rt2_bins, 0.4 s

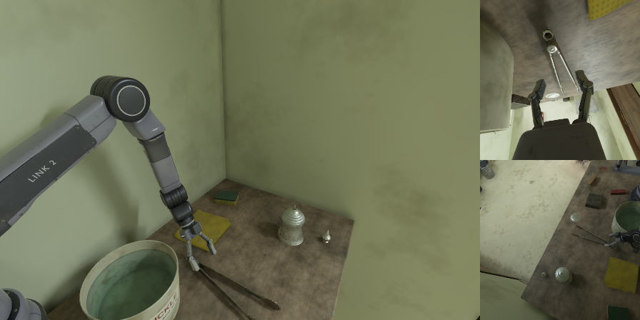R 388 -131 951, -5 -49 -87, 100 -10 0, 55. Camera 58 -452 1478, 77 47 -44, 52 -85 0

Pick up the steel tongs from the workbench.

0 125 107 98 129 125 131 103
